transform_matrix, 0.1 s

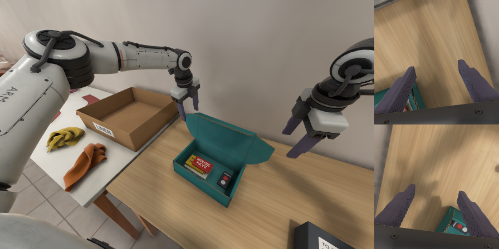R 539 -182 213, 23 -6 -97, -97 -5 -23, 80. L 649 204 173, 24 -7 -97, 89 -38 25, 80. Base. Camera 151 31 510, 74 28 -61, 36 -93 0
right matrix: 0.033 -0.972 0.231 0.539 -0.997 -0.048 -0.058 -0.182 0.068 -0.229 -0.971 0.213; gripper: 0.080
left matrix: 0.385 0.891 0.241 0.649 0.922 -0.381 -0.066 0.204 0.034 0.248 -0.968 0.173; gripper: 0.080
base: 0.000 0.000 0.000

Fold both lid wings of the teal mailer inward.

right matrix: -0.103 -0.965 0.242 0.542 -0.994 0.090 -0.063 -0.175 0.039 -0.247 -0.968 0.185
left matrix: 0.385 0.891 0.241 0.649 0.922 -0.381 -0.065 0.204 0.034 0.248 -0.968 0.173
